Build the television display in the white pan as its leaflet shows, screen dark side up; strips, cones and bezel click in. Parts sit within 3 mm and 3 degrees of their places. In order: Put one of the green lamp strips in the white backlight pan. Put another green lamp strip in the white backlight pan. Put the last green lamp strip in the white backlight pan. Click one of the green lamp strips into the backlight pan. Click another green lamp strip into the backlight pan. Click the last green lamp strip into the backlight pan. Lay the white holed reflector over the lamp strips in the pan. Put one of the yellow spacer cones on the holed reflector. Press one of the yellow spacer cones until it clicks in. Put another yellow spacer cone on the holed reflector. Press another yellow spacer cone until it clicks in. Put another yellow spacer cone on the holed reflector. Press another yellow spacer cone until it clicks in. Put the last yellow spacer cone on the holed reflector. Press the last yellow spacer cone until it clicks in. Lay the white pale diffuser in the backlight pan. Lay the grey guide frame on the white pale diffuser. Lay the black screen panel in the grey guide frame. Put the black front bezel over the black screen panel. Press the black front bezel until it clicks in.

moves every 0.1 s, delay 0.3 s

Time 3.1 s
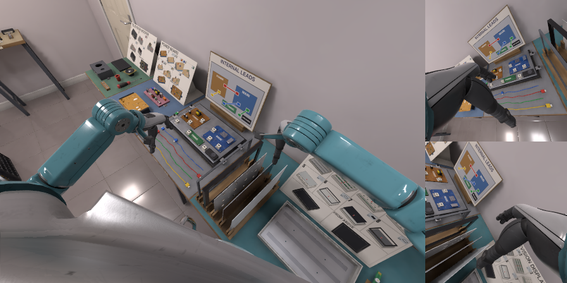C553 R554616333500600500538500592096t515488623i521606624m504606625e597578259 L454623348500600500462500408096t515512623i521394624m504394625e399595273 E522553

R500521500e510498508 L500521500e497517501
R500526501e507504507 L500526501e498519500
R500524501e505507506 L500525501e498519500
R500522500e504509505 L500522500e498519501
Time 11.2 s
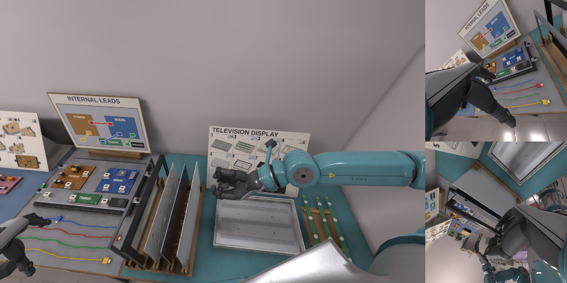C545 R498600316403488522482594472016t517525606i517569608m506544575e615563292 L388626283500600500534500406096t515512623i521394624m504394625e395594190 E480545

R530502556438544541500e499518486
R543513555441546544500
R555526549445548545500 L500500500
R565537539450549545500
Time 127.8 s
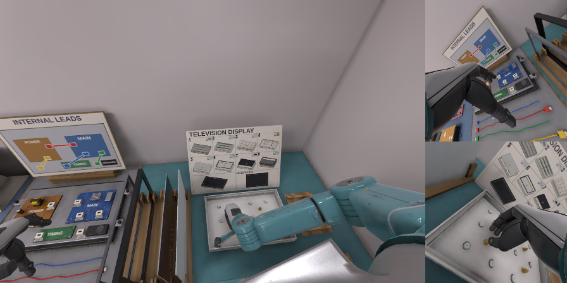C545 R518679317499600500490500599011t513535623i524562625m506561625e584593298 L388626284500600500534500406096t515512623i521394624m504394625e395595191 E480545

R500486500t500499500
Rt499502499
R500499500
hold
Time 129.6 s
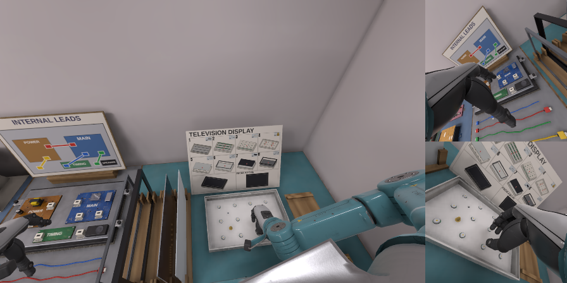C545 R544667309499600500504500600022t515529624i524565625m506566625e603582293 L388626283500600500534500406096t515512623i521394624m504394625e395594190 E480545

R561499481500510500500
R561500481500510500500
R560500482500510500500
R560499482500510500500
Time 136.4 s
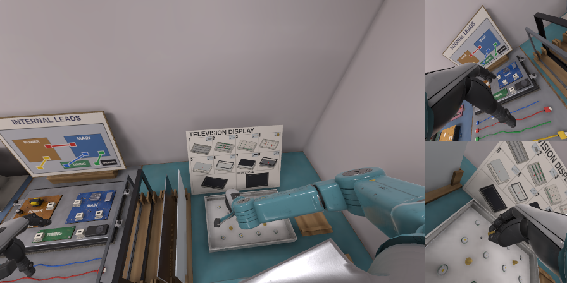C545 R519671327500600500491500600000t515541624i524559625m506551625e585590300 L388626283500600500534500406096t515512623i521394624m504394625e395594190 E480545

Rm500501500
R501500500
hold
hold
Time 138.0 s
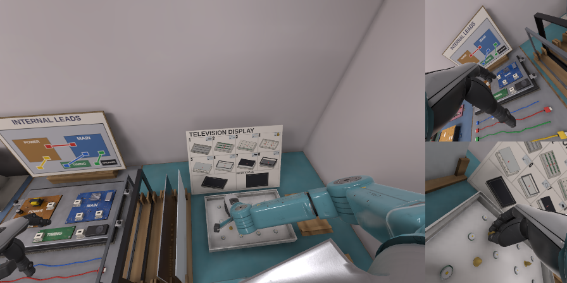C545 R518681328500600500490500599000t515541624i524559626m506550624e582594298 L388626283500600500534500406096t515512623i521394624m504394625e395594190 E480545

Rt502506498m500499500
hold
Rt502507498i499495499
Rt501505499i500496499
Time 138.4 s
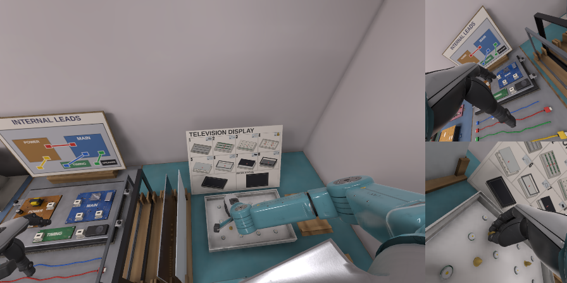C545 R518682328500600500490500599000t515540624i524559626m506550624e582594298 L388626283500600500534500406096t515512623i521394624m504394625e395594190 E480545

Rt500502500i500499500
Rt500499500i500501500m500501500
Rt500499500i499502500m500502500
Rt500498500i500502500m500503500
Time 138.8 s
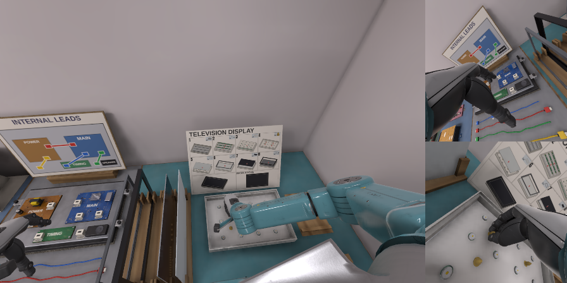C545 R518682328500600500490500599000t516541625i524559626m507550625e582594298 L388626283500600500534500406096t515512623i521394624m504394625e395594190 E480545

Rt500497500i500503500m500503500
Rt500493499i500506499m500509500
Rt500494500i500504500m500509501
Ri500501500
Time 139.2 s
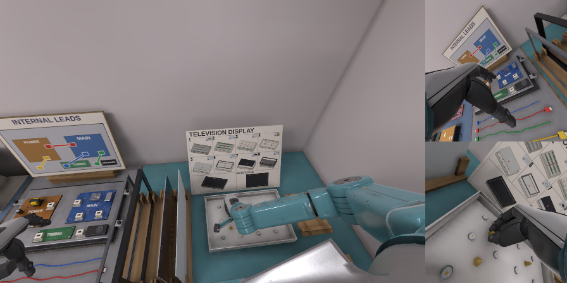C545 R518682328500600500490500599003t515539625i524561626m506552624e582594298 L388626283500600500534500406096t515512623i521394624m504394625e395594190 E480545

Rt500498500i500498500
R500499500i500496500
R500492500
R500485502
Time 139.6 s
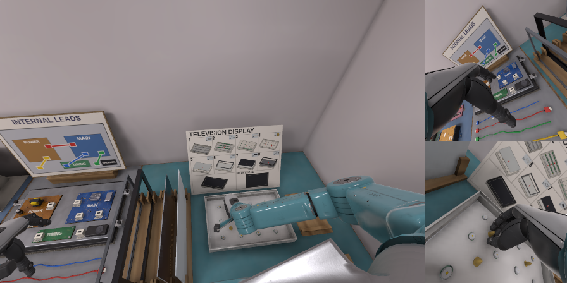C545 R518682328500600500490500599015t515533625i524565626m506561625e582594298 L388626283500600500534500406096t515512623i521394624m504394625e395594190 E480545

R499486507
R498492512e498493508
R498500510
R498505506
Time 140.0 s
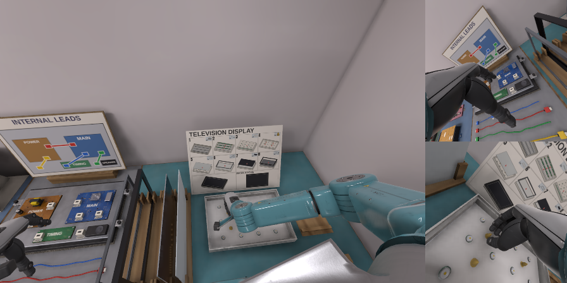C545 R518678329500600500490500599014t515532624i524561626m506561625e583593298 L388626283500600500534500406096t515512623i521394624m504394625e395594190 E480545

R500508501
R501508499
R501511499
R502513499
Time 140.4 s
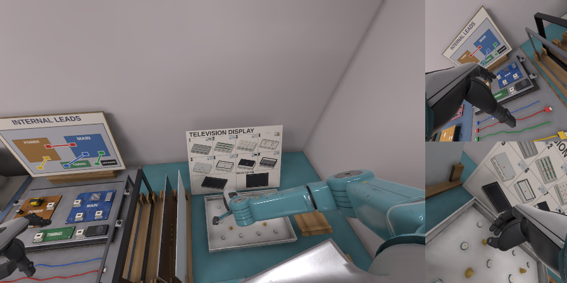C545 R517678332500600500490500599014t515532624i524561626m506561625e582591300 L388626283500600500534500406096t515512623i521394624m504394625e395594190 E480545

hold
R502510500
R498496502t504501501
R498486501t505503501
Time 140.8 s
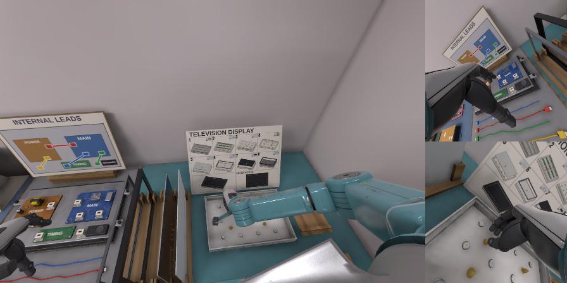C545 R517680332500600500490500599015t513532624i524561626m506561625e582592300 L388626284500600500534500406096t515512623i521394624m504394625e395594190 E480545

R498482501t505504500
R499483501
R500490501t499501499
hold
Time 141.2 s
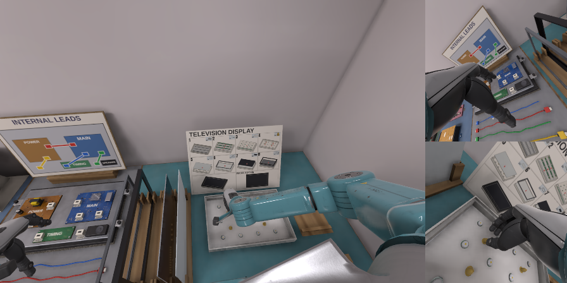C545 R517677332500600500490500599015t516531625i524561626m506561625e582592300 L388626283500600500534500406096t515512623i521394624m504394625e395594190 E480545

Rt498499500
hold
hold
hold
hold
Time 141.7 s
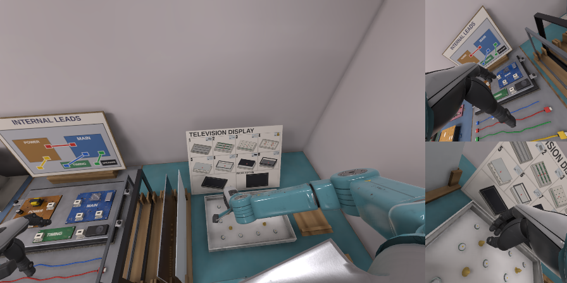C545 R517674332500600500490500599014t515532625i524561626m506561625e584590301 L388626283500600500534500406096t515512623i521394624m504394625e395594190 E480545

R500489500t500497500i500503500m500503500
R500476500500499500500e508488507
R499465499500495499500m500503500e512482511
R496459496499490499500e514479511
R493458493498482499500
R490460492498474499500
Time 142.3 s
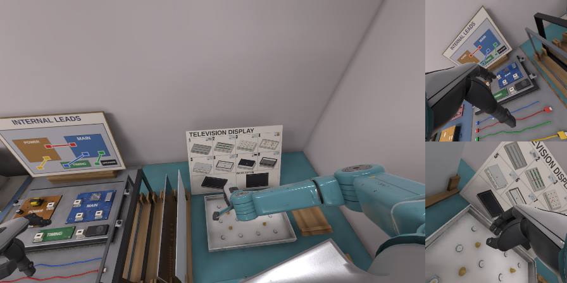C545 R517667332500600500488499599019t515530625i524564626m507563625e586588302 L388626283500600500534500406096t515512623i521394624m504394625e395594190 E480545

R489462490498471498500
R489463490498470498500
R488462491497470498500
R488462490497470499500e505468512
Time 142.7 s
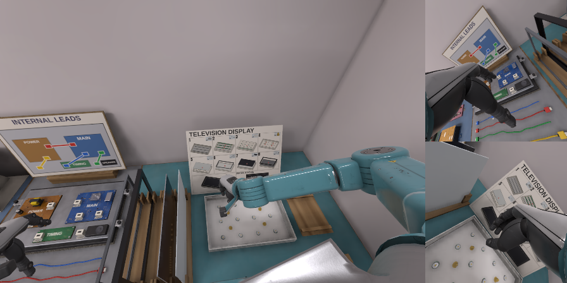C545 R514648329502600499459502591020t515529625i524564626m507564625e592578306 L388625283500600500534500406096t515512623i521394624m504394625e395594190 E480545

R487463489497470499500
R484466489498470499500
R474474486499471500500
R464484483499472501500
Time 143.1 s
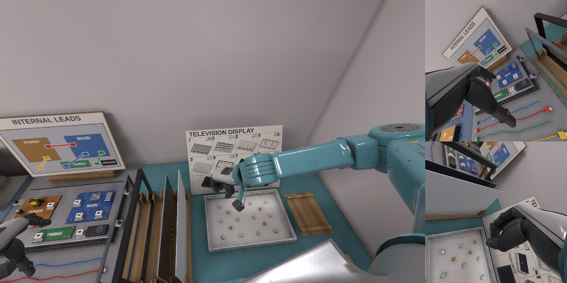C545 R509632324505600497423506564020t515529625i524564626m507564625e596565311 L388626283500600500534500406096t515512623i521394624m504394625e395594190 E480545

R458494482499474502500
R456502482500477503500
R456506482500480504500e459504513
R458507483500482504500
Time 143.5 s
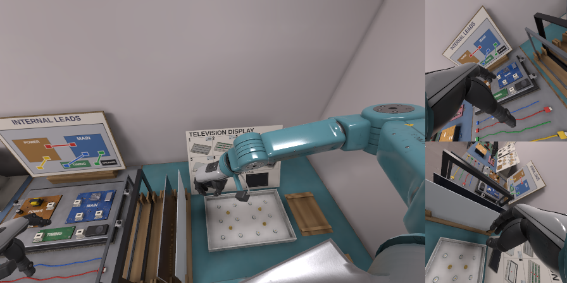C545 R496622318506600499404506526020t515529625i524564626m507564625e590558317 L388626283500600500534500406096t515512623i521394624m504394625e395594190 E480545

R467506487500486503500
R477505490500490502500
R488502495
hold
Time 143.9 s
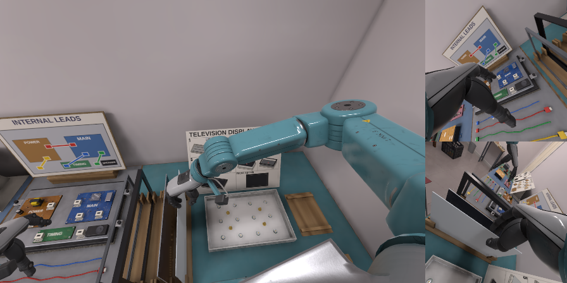C545 R478625311501600500400501496020t515529625i524564626m507564625e572560323 L388626283500600500534500406096t515512623i521394624m504394625e395594190 E480545

hold
hold
hold
hold
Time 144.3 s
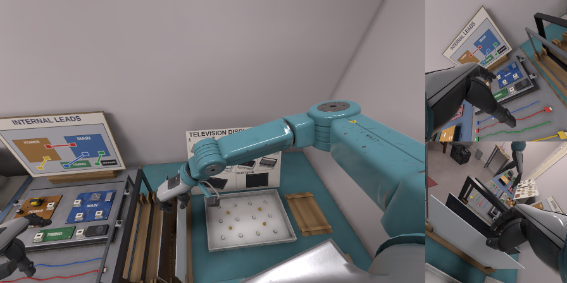C545 R473626309500600500400500490020t515529625i524564626m507564625e566561324 L388626283500600500534500406096t515512623i521394624m504394625e395594190 E480545

hold
R500508500500499500500
R500516499500498500500
R500517499
R500515500
R500514500
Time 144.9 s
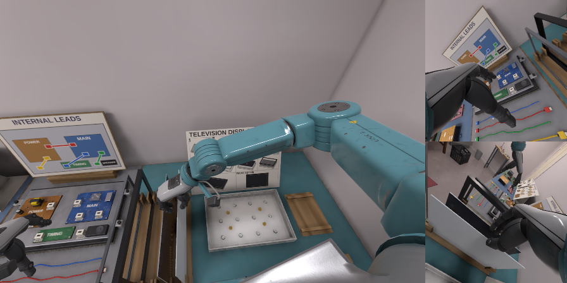C545 R473626309500600500400500490020t515529625i524564626m507564625e566561324 L388626283500600500534500406096t515512623i521394624m504394625e395594190 E480545

R500512500
R500507500
hold
R500500500
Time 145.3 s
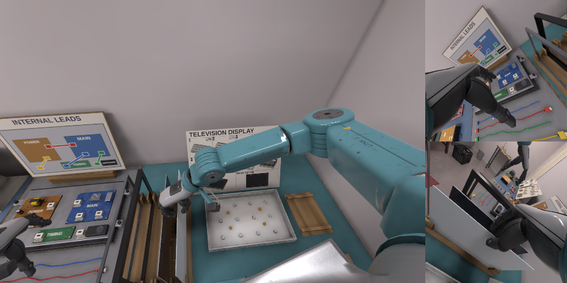C545 R473633309500600500401500489020t515529625i524564626m507564625e565565322 L388626283500600500534500406096t515512623i521394624m504394625e395594190 E480545

Rt500504500i500496500m500497500
Rt500506500i500494500m500495500
Rt500506500i500494500m500495500
Rt500506500i500493500m500495500
Rt500505500i500494500m500495500
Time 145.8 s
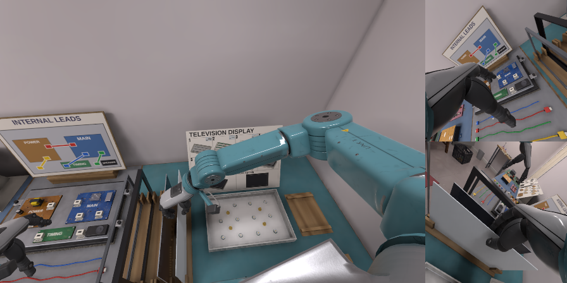C545 R473636308500600500401500489020t515529625i524564626m507564625e565566322 L388626283500600500534500406096t515512623i521394624m504394625e395594190 E480545

Rt500505500i500493500m500495500
Rt500505500m500494500
Rt500505500i500496499m500494500
Rt500509497i498494498m500497498
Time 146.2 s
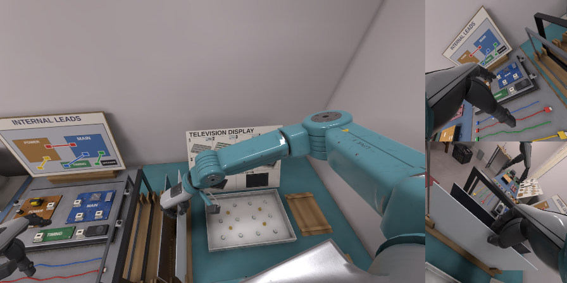C545 R473636308500600500401500489005t515537625i524556626m507558626e565566322 L388626283500600500534500406096t515512623i521394624m504394625e395594190 E480545

Rt502518493i497491496m499494496
Rt503524488i496488494m499492493
hold
R500500500t503523490i497485495m499489495
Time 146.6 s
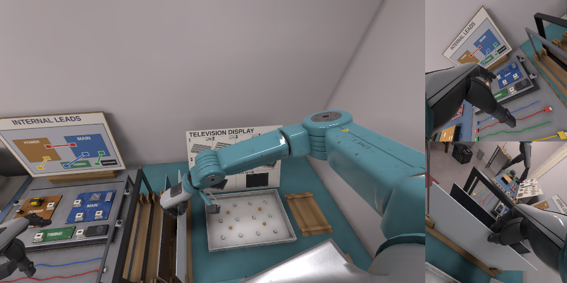C545 R473636308500600500401500489000t515539626i524552626m507553626e565566322 L388626283500600500534500406096t515512623i521394624m504394625e395594190 E480545

hold
hold
hold
Rt502526489i495489495m499492496
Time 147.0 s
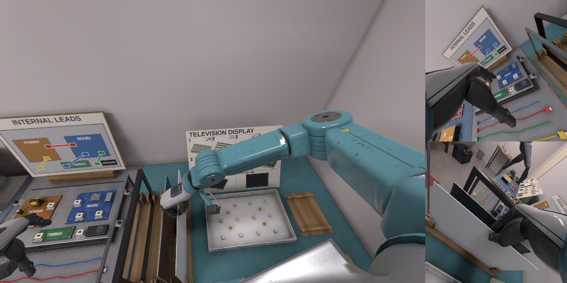C545 R473636308500600500401500489000t515541624i523553626m507553624e565566322 L388626283500600500534500406096t515512623i521394624m504394625e395594190 E480545

R500496500
R500488500
R500478500
R500472500e502483506
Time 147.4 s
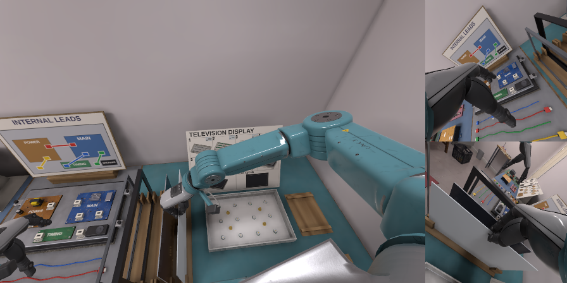C545 R473636308500600500401500489000t515539625i524550626m507551625e565566322 L388626283500600500534500406096t515512623i521394624m504394625e395594190 E480545

R500468500e502480506
R500466500e502480505
R501463500500499499500e502478505
R504460501501498498500e502473505
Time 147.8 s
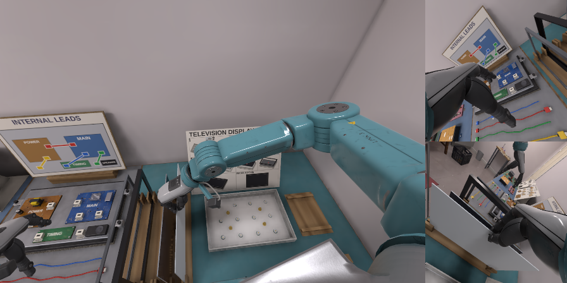C545 R473626309500600500401500489000t515539625i522550626m507551625e566561324 L388626283500600500534500406096t515512623i521394624m504394625e395594190 E480545

R512467503503495494500e504473504
R522485505505491488500i499491496m498491494
R529500506506488485500
R530506507506487484500
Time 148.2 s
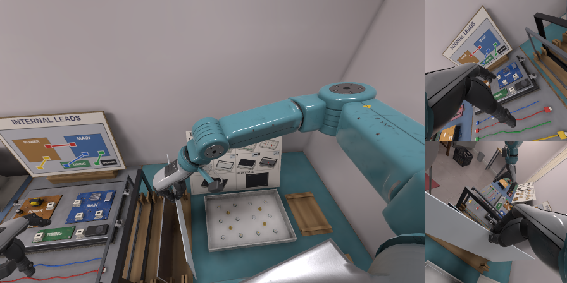C545 R475609309502600502401502487000t514539625i522549625m507552625e567552326 L388626283500600500534500406096t515512623i521394624m504394625e395594190 E480545

R531508507506487484500t505526489i497493497
R531509507507488483500
R530509506507488483500
R530509506507487484500
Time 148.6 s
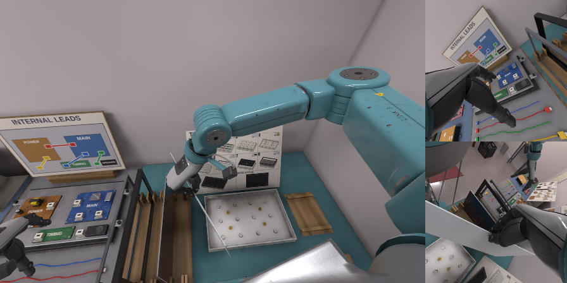C545 R488609312522597513408525471000t514539625i524548625m506553625e568544326 L388625283500600500534500406096t515512623i521394624m504394625e395594190 E480545

R530510505507487484500e496492501
R530511505508487485500e496492501
R529512503509486487500
R527513500509485488500
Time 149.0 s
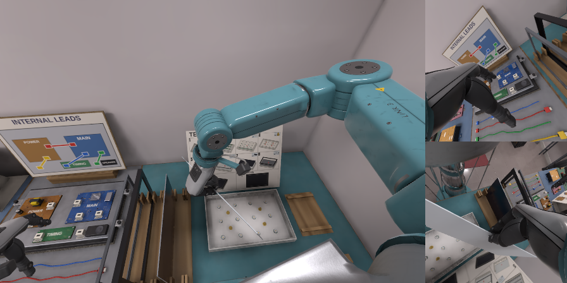C545 R502613315541587528423549458000t514539625i523548625m506553625e568541327 L388626283500600500534500406096t515512623i521394624m504394625e395594190 E480545

R525514498510484490500t506527488
R522516496511483492500
R520516495511483494500
R519516494511483495500
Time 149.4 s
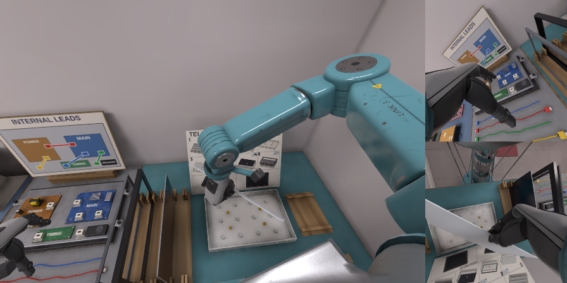C545 R515618317547573549445568452000t514539625i523548625m506552625e566539327 L388625283500600500534500406096t515512623i521394624m504394625e395594190 E480545

R519517494512482495500
R519517494512482495500e498520498
R518516494511483495500e508529496
R519516495511483495500e512534492
